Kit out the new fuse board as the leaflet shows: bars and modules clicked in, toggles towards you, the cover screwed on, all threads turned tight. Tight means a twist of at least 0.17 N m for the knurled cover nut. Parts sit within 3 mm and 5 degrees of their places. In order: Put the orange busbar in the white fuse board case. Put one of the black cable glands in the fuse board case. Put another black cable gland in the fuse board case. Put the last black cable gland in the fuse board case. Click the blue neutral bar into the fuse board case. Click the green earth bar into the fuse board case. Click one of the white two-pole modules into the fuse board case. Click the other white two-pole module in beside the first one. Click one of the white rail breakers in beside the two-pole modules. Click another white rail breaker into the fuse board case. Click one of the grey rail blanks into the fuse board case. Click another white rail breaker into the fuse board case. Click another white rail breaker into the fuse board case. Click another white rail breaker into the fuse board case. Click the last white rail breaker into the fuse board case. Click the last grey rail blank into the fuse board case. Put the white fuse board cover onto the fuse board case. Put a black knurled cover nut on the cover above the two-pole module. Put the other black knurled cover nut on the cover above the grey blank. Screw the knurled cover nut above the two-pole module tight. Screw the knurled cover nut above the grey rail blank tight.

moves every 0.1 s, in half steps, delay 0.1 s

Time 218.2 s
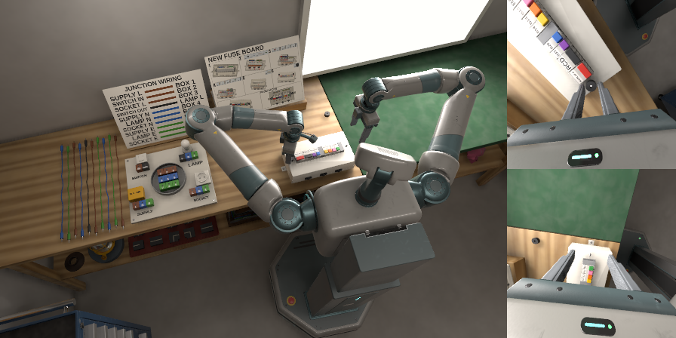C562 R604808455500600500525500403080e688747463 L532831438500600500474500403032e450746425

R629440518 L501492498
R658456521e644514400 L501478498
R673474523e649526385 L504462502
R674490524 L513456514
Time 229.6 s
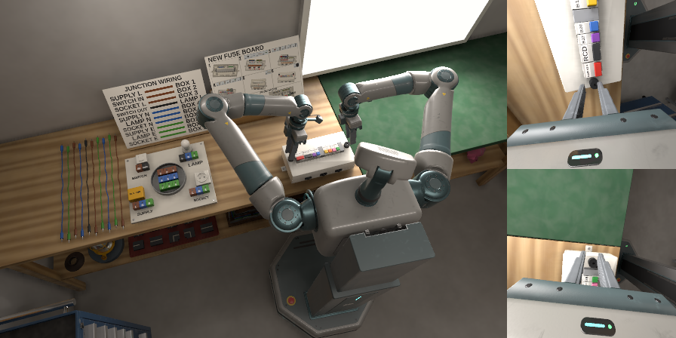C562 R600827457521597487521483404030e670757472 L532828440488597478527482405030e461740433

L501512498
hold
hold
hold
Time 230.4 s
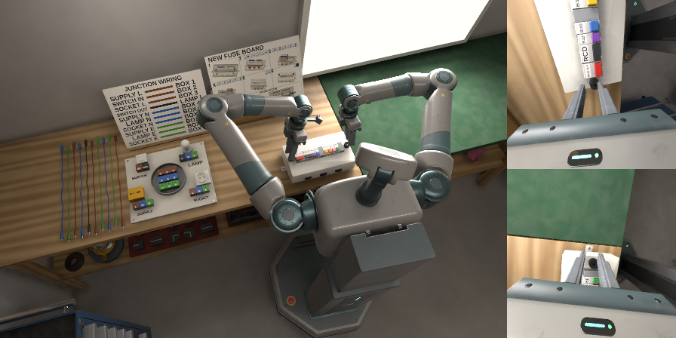C562 R599828456521597487522483404030e668758473 L532828439489597478527482405030e460741432

R469508506 L467510506501500503500
R477510518 L474510520
R493508527 L488510528
R510508528 L505510528
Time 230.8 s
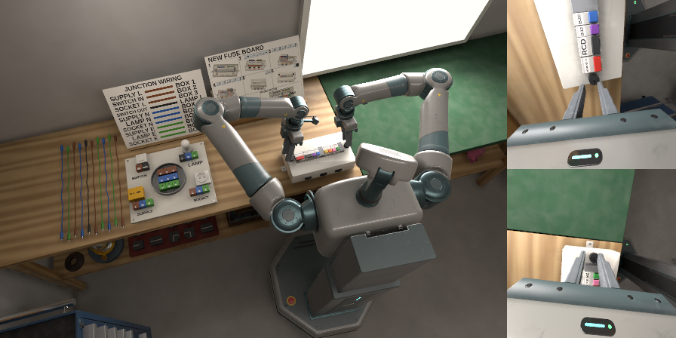C562 R595828457521597487522482404030e665759474 L528828439489597478527481406031e457742430

R524508521 L520510519
R532508507 L529510508
R532510492503500499500 L529510493
R527508477 L525510478
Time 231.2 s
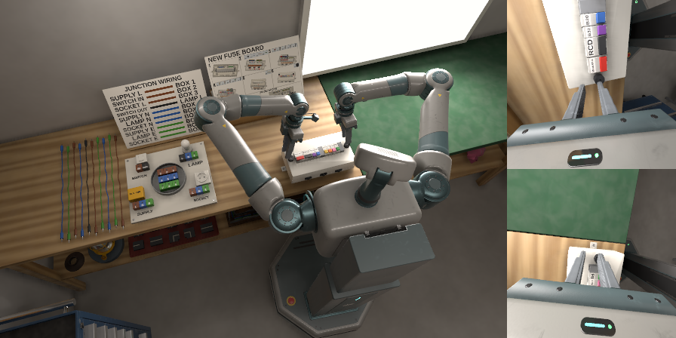C562 R597828460520597487521482404030e669759473 L530828442488597477527481406030e461742433

R513508469 L511510470
R497510466 L494510467
R483510473 L480510476e478502484
R473510486 L471510488
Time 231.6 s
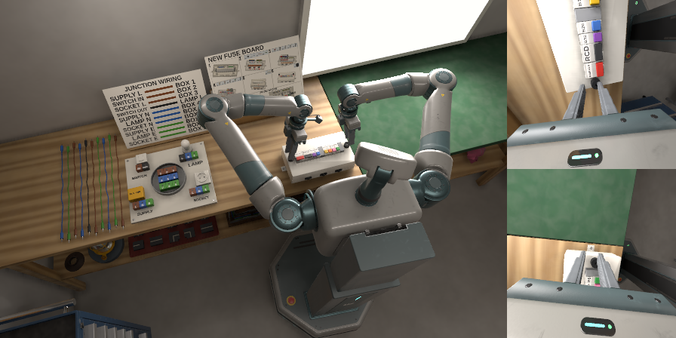C562 R599828457521597488521483404029e669759473 L532828439488597479527483405030e460741432

R473510502 L470510505
R479508519 L475510518
R495508528 L488510528
R509508530 L505510530
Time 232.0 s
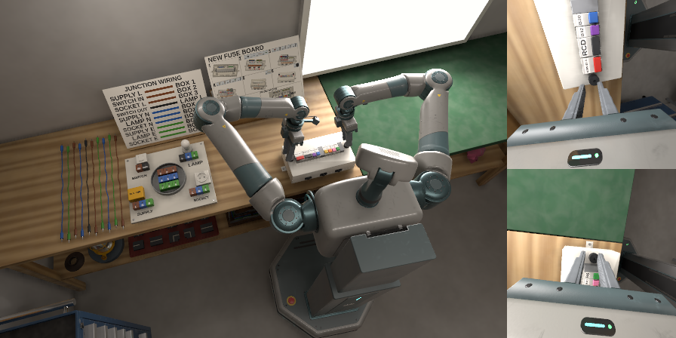C562 R596828456522597487522482404030e665759474 L528828439489597478527482406031e458742430

R522508520 L519510521
R531508509 L527510507
R532508492 L527510492
R527508477 L522508479
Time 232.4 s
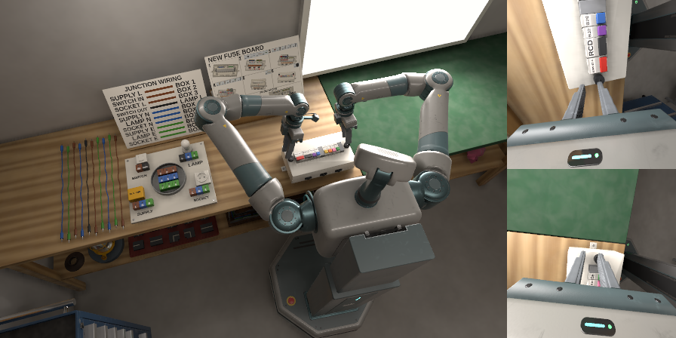C562 R597828460521597487521482404030e669760473 L530828442488597478527481406030e461741433

R511508468e500498500 L511510470
R497510466 L494510467
R483510473 L480510476
R473510486 L471510488
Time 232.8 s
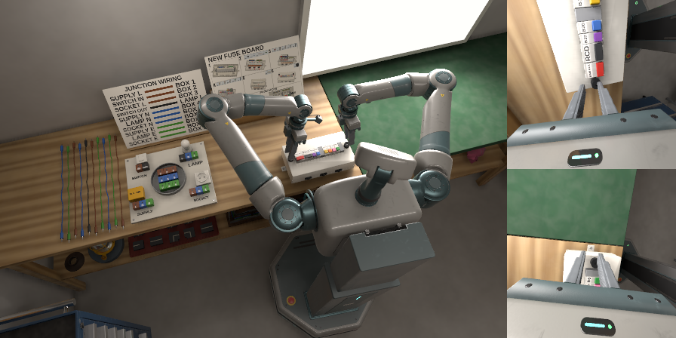C562 R599828457521597488521483404029e668759473 L532828439488597479527483405030e460741432

R472510504 L470510505
R479508519 L475510518
R495508528 L489510526
R510508528 L505510528
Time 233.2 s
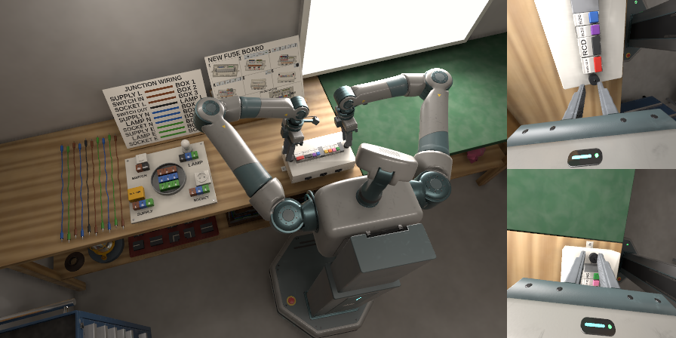C562 R596828457522597487522482404030e665759474 L528828439489597478527482406031e457742430

R522508520 L520510519
R531508509 L529508508e528496521
R532508492 L527508492
R526508479 L522508479
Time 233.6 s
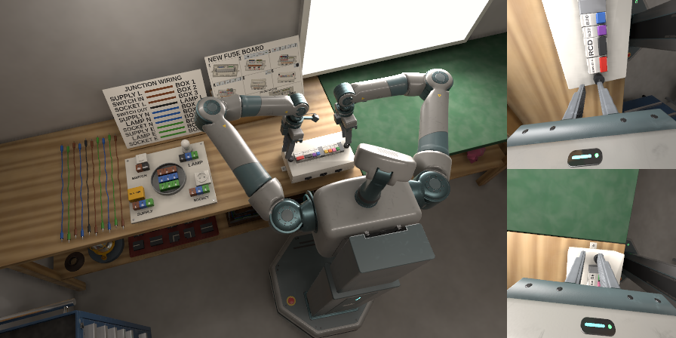C562 R597828460521597487521482404030e669759473 L530829442488597478527481406030e461741433

R511508468 L509508469
R497508466 L494510467
R483510473 L480510476
R473510486 L471510488
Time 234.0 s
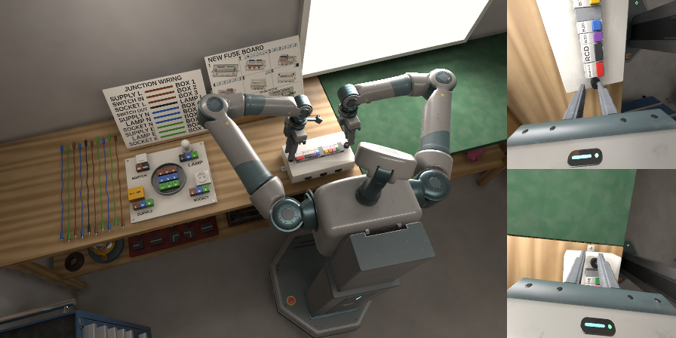C562 R599828457521597488521483404029e669759473 L532828439488597479527483405030e460741432

R472508504 L470510505
R478508517 L475510518
R493508527 L488510528
R507508529 L505510528
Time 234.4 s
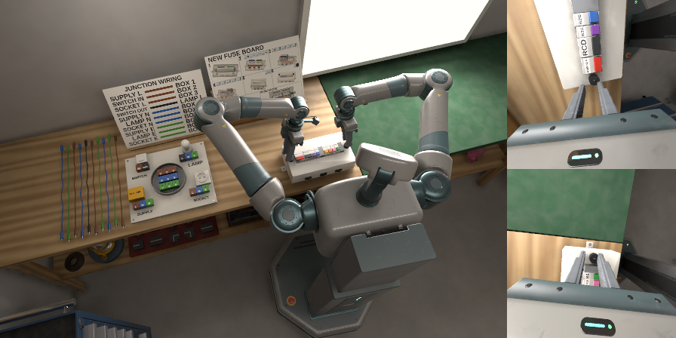C562 R596829457522597487522482404030e665760474 L528829439489597478527482406031e458742430

R522508520 L520510519
R532508507 L527508507
R532508492 L527508492
R528508479 L522508479
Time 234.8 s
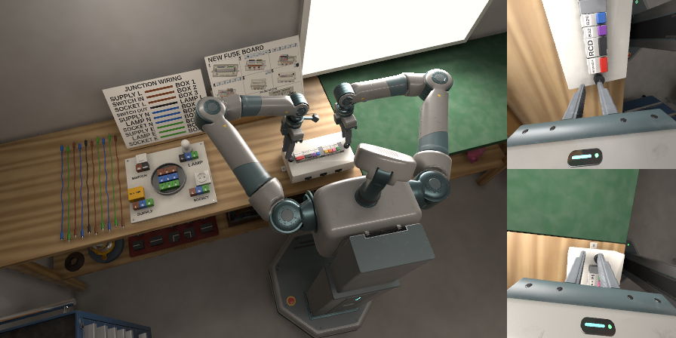C562 R597829460521597487521482404030e669760473 L530829442488597478527481406030e461742433

R519508475 L518508477
hold
hold
hold
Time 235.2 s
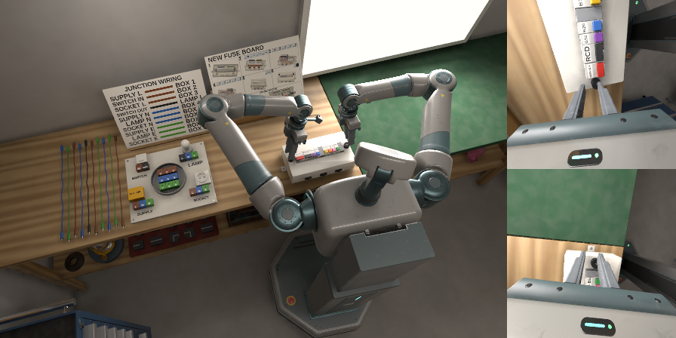C562 R600829457521597488521483404030e670760472 L532829440488597479527483405030e462742433

hold
hold
R499508487e490498502 L495508485e493500495
R489508480 L487508479
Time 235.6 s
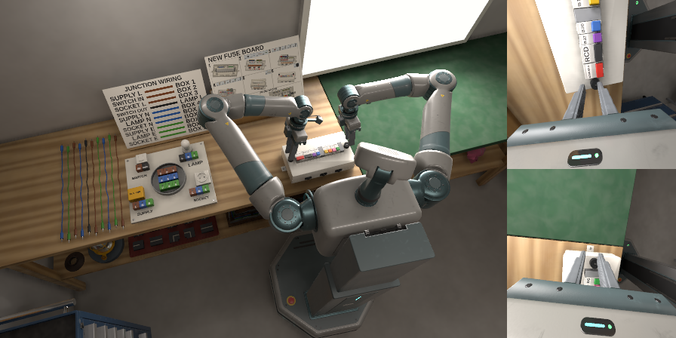C562 R600829457521597488521483404030e670760472 L532829440488597479527483405030e462741433

R479508483 L477508482
R472508490 L469508491
R472508505 L469508506
R479508519 L474508520
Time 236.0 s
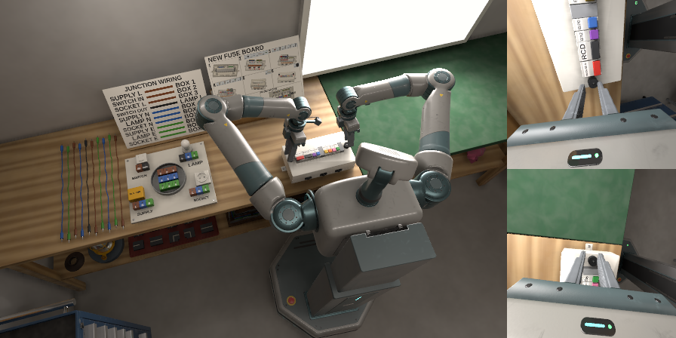C562 R597829456521597488521483404030e666759473 L530829438488597479527482405030e458741431

R493508527 L490508528
R508506527 L507508529
R523506518 L520508519
R532508507 L529508508
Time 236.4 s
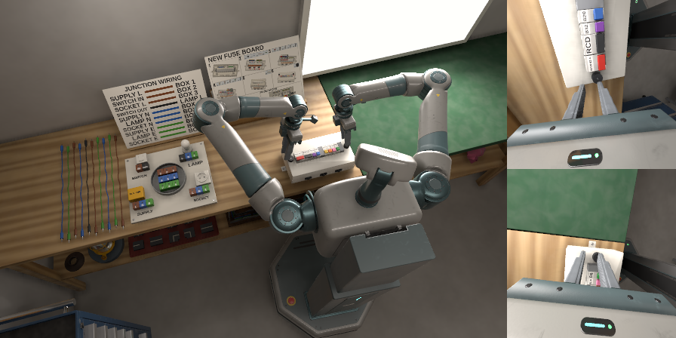C562 R596829459521597487522482404030e666759473 L528829441488597478527481406031e459742431

R533508490 L528508490
R525508476 L523508477
R511508468 L509508469
R497508466 L494508467
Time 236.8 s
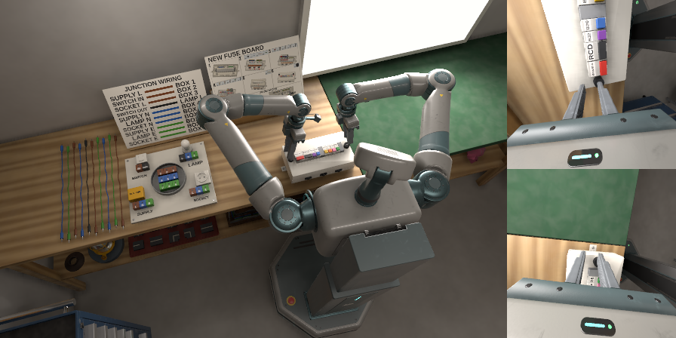C562 R599829459521597487521483404029e670759473 L532829441488597478527482405030e461741433

R482508475 L480508476
R472508488 L470508489
R471508503 L470510505e481504488
R476508516 L473508517
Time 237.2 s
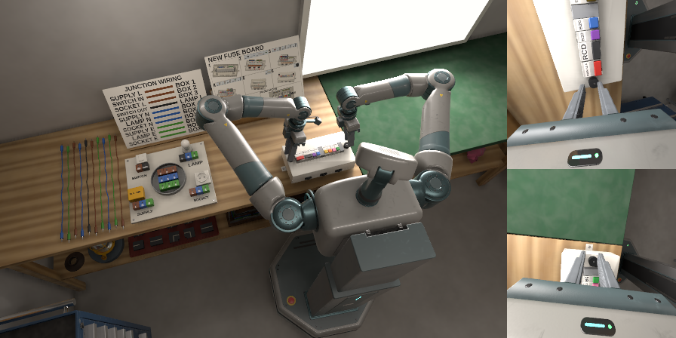C562 R598829456522597488521483404030e666759473 L530829439488597479527483405030e458742431

R489508526 L487508525
R505508528 L501508529
R519508521 L517508520
R528508510 L527508509
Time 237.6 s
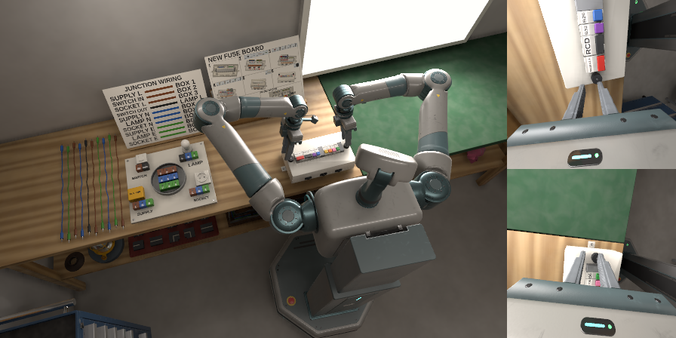C562 R596829458522597486522482404030e666760473 L528829441489597477527481406031e459742431

R530508495 L528508495
R529506484 L525508482
R519498480 L517500479
R511492483502494501500 L510492482504496500500
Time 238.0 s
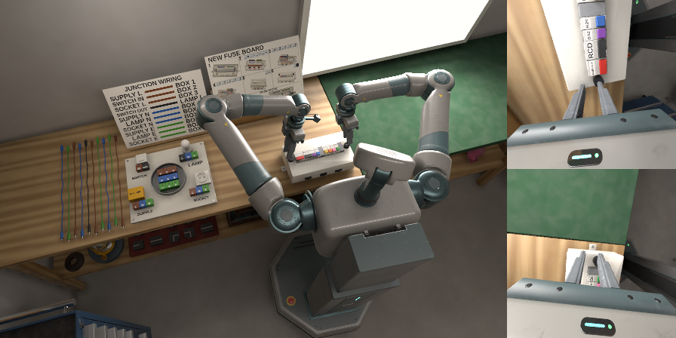C562 R598829458521597487521483404030e670760473 L531829441487597478527482405030e461741433

R501490483506474511500e515492495 L508490482515476495500
R490490483510450524500e530496491 L506490481527454492500
R481492479513432536500 L504494480536434487500
R479498478514426539500 L504500480539430486500
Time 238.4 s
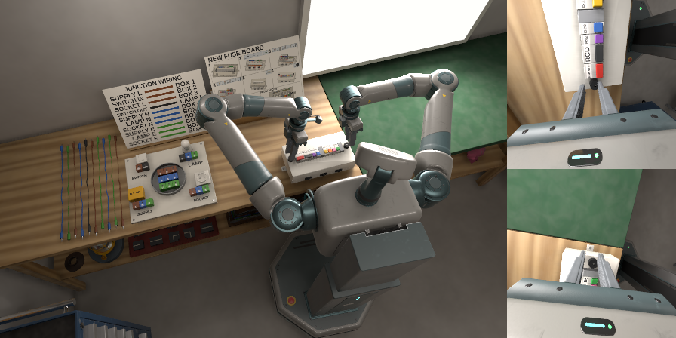C562 R599828456515599493536487408030e674759471 L533828439492599485540489409030e457739429

R485508485511442531500 L504510484529446488500
R491518492 L504516491e484502487
R495520496 L502520496508486497500
R499518497 L501518498
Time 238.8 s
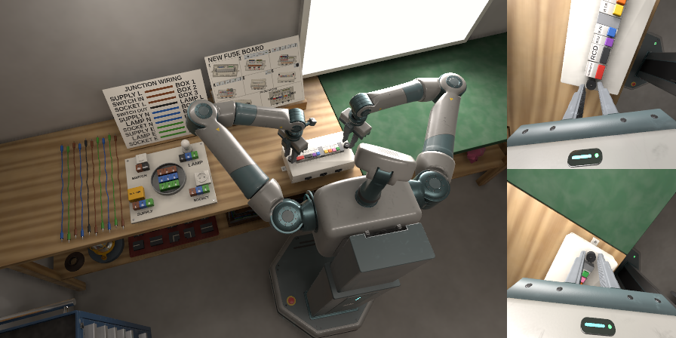C562 R597829454501600501563500422030e679763469 L533829437500600499563499422030e453738425

R499512497
hold
L501502498
R501500498
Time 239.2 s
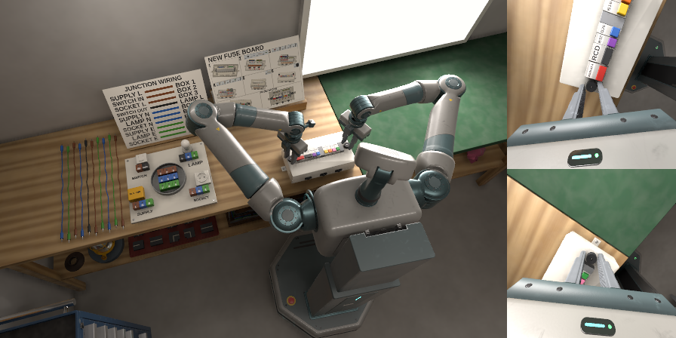C562 R596831454500600501564500423030e679764469 L533831437500600500564500423030e453739425

hold
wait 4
R503500499 L503500499
hold
hold
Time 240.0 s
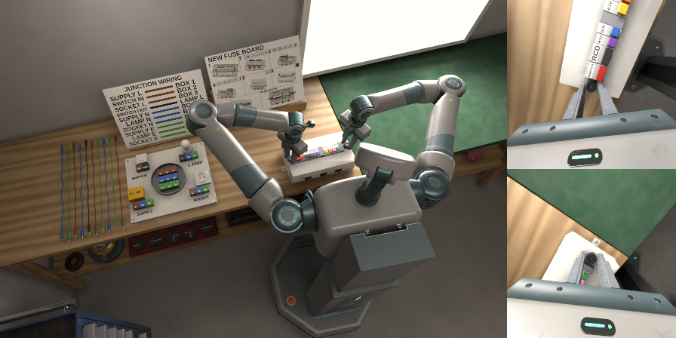C562 R596831454500600501563500423030e679764469 L533831437500600500564500423030e453739426

hold
hold
R501498498500500500495 L499498497500500500495
hold
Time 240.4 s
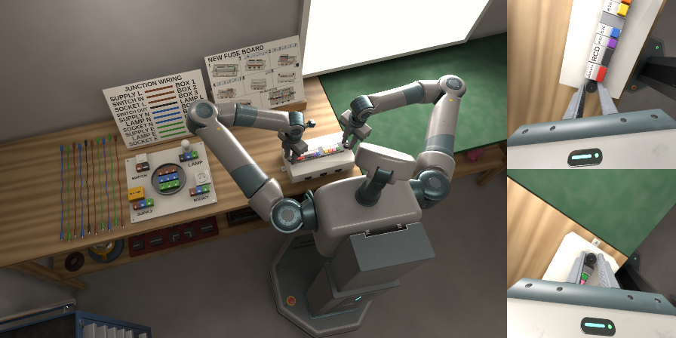C562 R597831454500600501563500423025e680764469 L533832437500600500564500423025e453739426

R501498498500500500495 L499498497500500500495
hold
R502498496500504500495 L501498498500504500500
R502498496500526500500 L501498498500526500500
R502498494500550500500 L500498500500550500495
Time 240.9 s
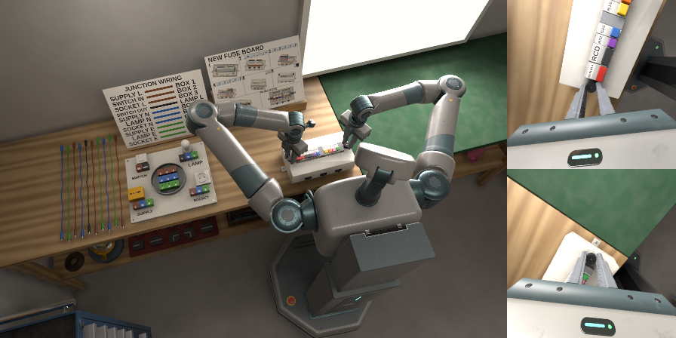C562 R597831454500600500563500422024e680764469 L533832437500600500563500422024e453739426

R502498494500570500500 L500498500500570500500
R502498494500576500500 L500498500500576500500e497508501
R502498494500566500500 L498498499500566500500
R502498494500550500500 L498498499500548500505
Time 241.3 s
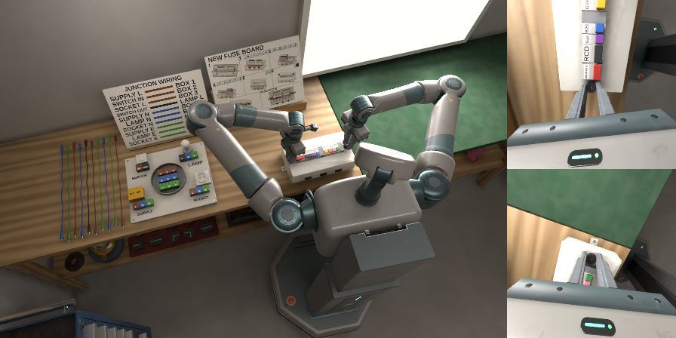C562 R597831454500600500534500406024e680764469 L533831437500600500533500406023e453741426

R502498496500532500500 L498498499500530500500
R500498496
hold
hold
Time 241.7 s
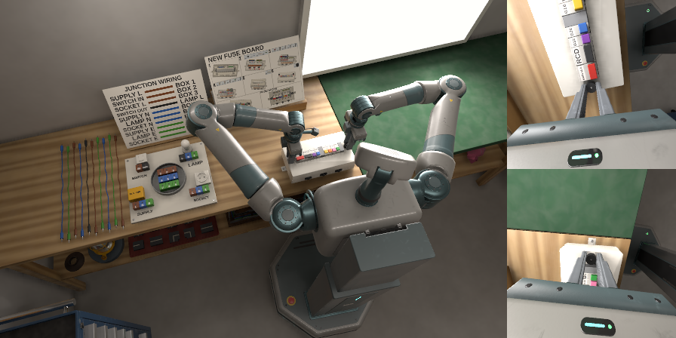C562 R597831453500600500517500402024e680764469 L533831437500600499517499402022e452741426

hold
hold
R500498496500532500500e500494500 L500498500500532500500
R500498494500560500500 L500498500500560500500
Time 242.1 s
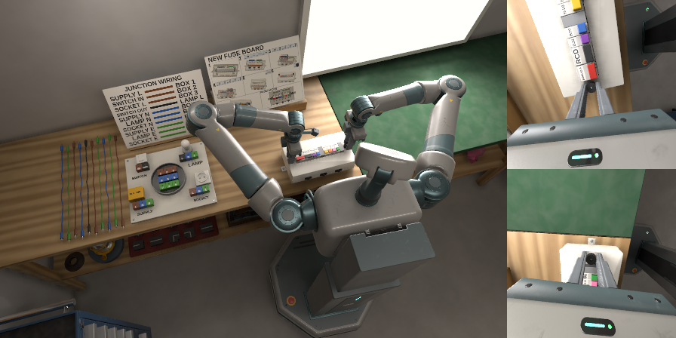C562 R597831453500600500514500401024e680764469 L533831437500600499514499401022e452741426

R500498494500568500500 L499498502500568500500
R500498494500556500500 L500498500500556500500e497504501
R500498496498534499500 L500498500502536501500
R500498496498516499505
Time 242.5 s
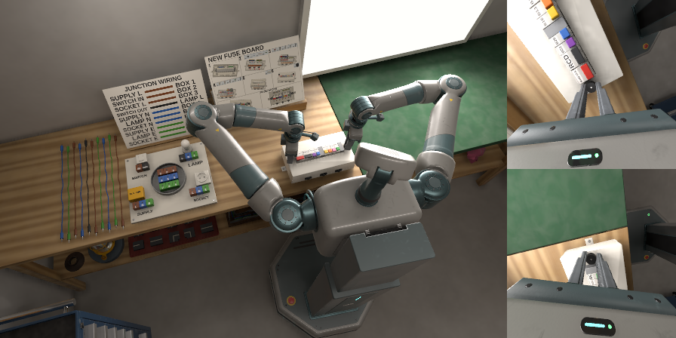C562 R597831453500600500483500401023e680763469 L533831437500600499485499401023e452742426

hold
R502498496500504500500
R502498496500504500505
R502498496500502500500
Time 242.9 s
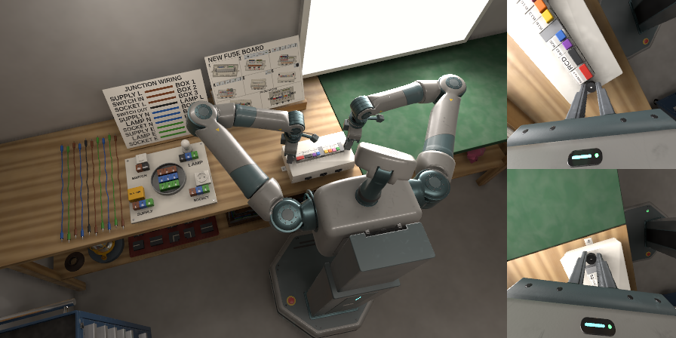C562 R597831453500600500480500402023e679763469 L533831437500600500482500402023e452741426

L501500498500504500500
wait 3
R501498498500470500510
R501498498500438500508
R499498502500404500500e500502500
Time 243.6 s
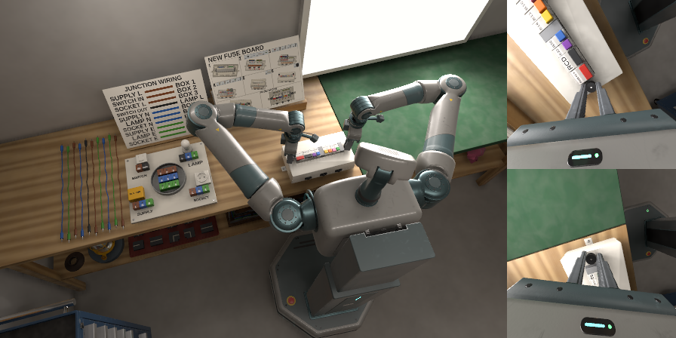C562 R597831453500600500487500401032e680764469 L533831437500600500481500402023e452742426

R498500504500388500500
R498500504500386500500
R499500502500396500500
R500498500500426500500
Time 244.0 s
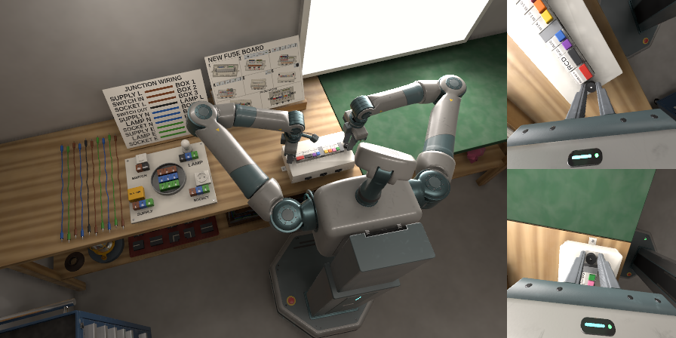C562 R597831454500600500542500409030e680764469 L533831437500600500481500402023e452741426

hold
hold
hold
hold
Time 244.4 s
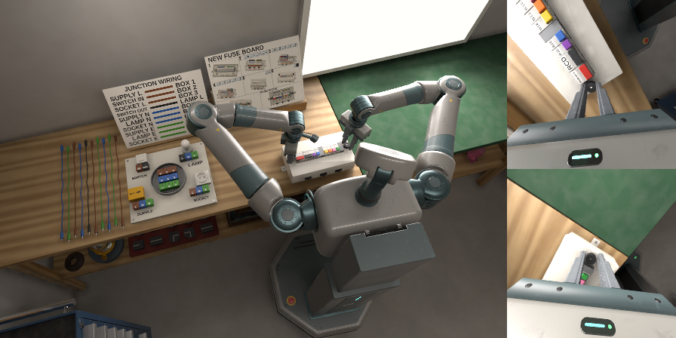C562 R597831454500600500563500422030e680765469 L533831437500600500481500402023e452741426

hold
R501498498500500500494
hold
R501498498500500500494
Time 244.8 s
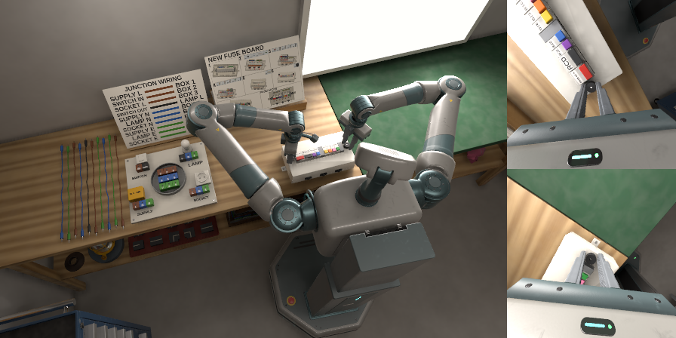C562 R597831454500600500563500423025e680765469 L533831437500600500481500402023e452741426

hold
R502498496500504500500
R502498496500524500500
R502498496500550500494e498492499
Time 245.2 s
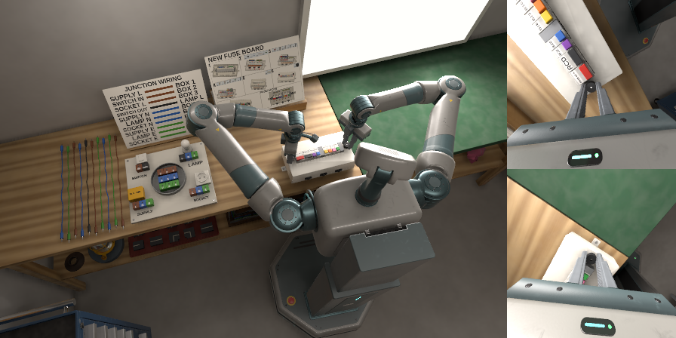C562 R597831454500600500562500422023e680765469 L533831437500600500481500402023e452741426

R502498494500570500500
R502498494500578500500
R502498494500568500500
R502498494500552500500
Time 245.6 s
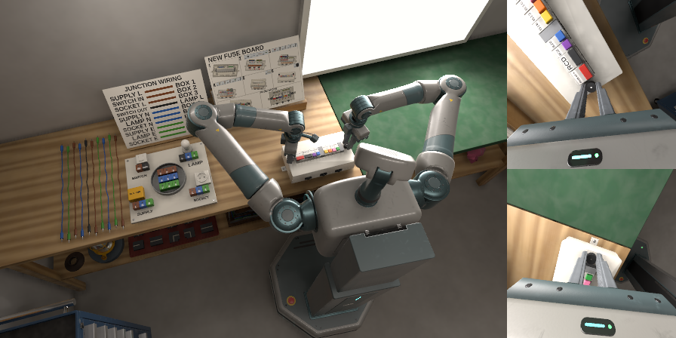C562 R597831454500600500534500406023e680763469 L533831437500600500481500402023e452742426

R503498497500534500500
hold
hold
hold
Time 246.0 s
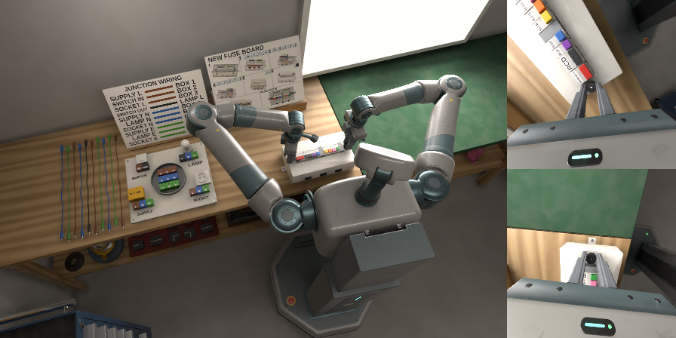C562 R597831453500600500518500402023e680764469 L533831437500600500481500402023e452742426

hold
R502498496501504498510 L501498498500502500510
R502498496501504498509 L501498498500502500509
hold
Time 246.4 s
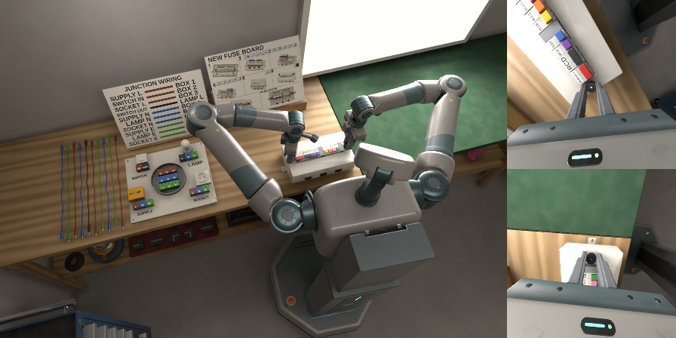C562 R597831453500600500517500401033e680763469 L533831437500600500480500402033e452742426

R500498500500502500500
R500498500
hold
R501496498 L501496498
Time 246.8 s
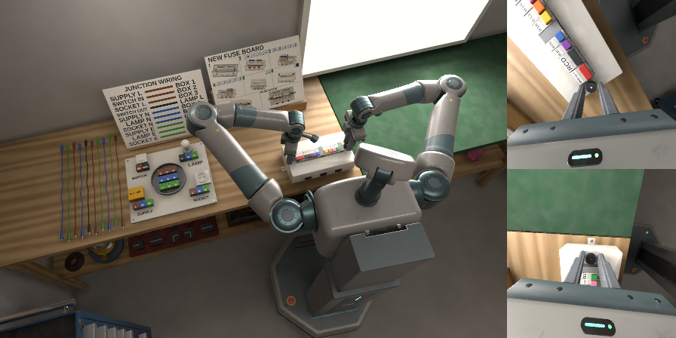C562 R597831453500600500516500401032e680763469 L533831438500600500480500402032e452742426

R499482497 L501484498
R500464496 L502464496
R501430487 L503430488e499450482
R505398474 L504400476
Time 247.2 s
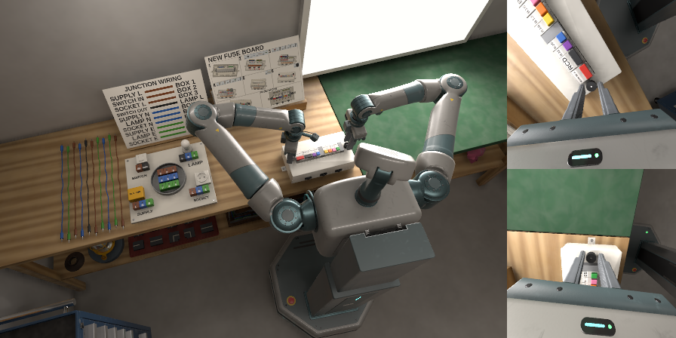C562 R597827453500600500516500401032e680761469 L533827437500600500480500402032e452739425

R508376449 L508376449
R513370427 L513372429
R516390422e495414485 L516390422e504420460
R514418430e497432488 L513418429
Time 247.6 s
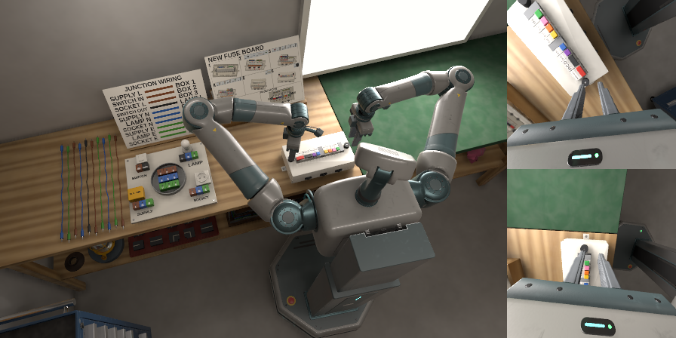C562 R598808444500600501516501401032e679747467 L535809429500600500480500402032e452726419

R511450453e498456490 L508450451
hold
R503490488 L503490488
hold
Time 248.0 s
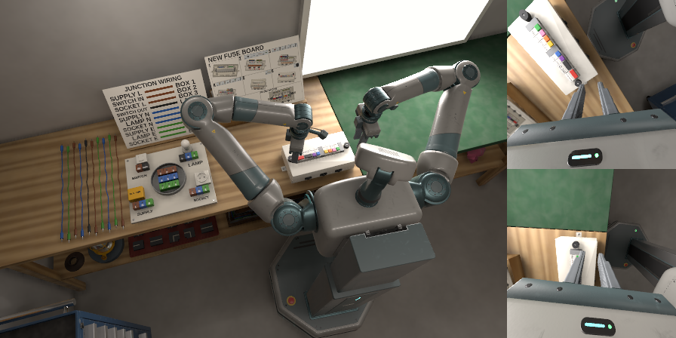C562 R600802439500600501516501401032e679741466 L536803423500600500480500402032e453720416

R500498496
hold
hold
hold
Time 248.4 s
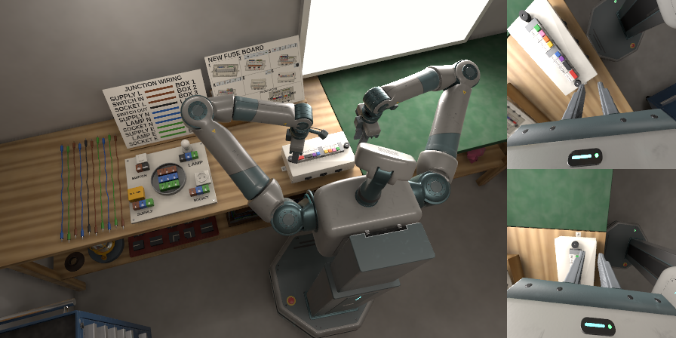C562 R600802438500600500516500401032e679741466 L536802423500600500480500402032e453720416

hold
hold
hold
hold
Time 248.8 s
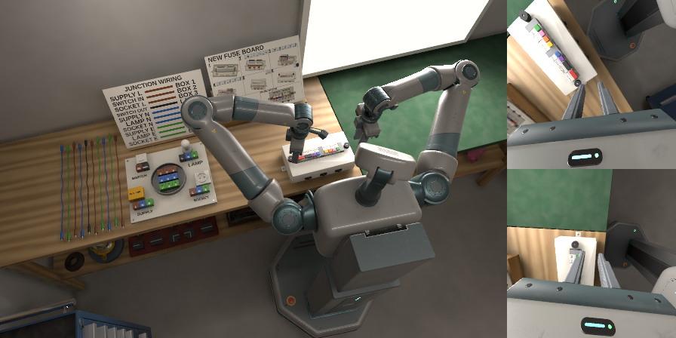C562 R600802439500600500516500401032e679741466 L536802423500600500480500402032e453720416

hold
hold
hold
hold
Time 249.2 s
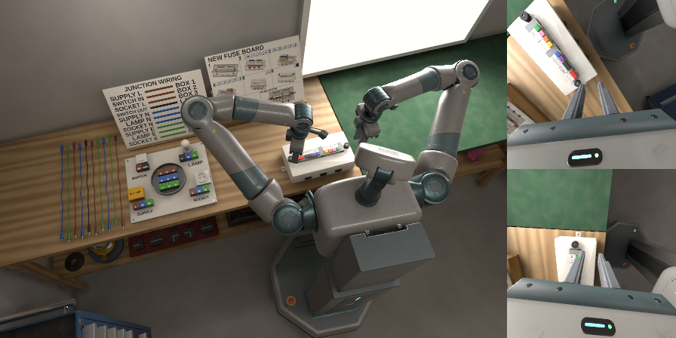C562 R600802438500600500516500401032e679741466 L536802423500600500480500402032e453720416

done
